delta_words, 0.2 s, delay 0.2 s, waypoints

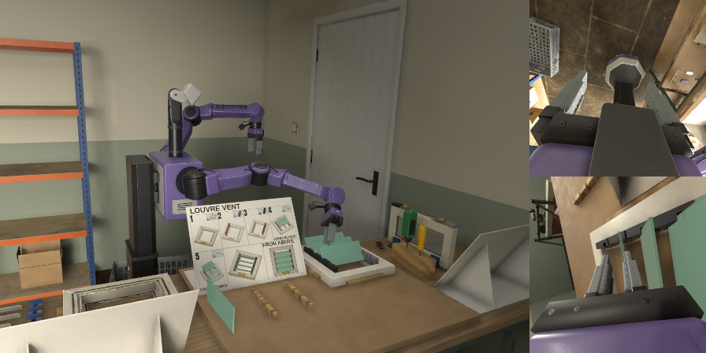R 273 583 1497, -17 68 -71, -32 65 69, 21. L -44 337 2147, 0 100 0, 44 0 -90, 94. Base. Camera 708, 1 22 98, 100 -3 0

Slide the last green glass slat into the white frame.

R left 28 up 38 near 89 tipaway 6 cw 10 tipright 10 open 5 L left 1 up 1 tipaway 0 B500500500
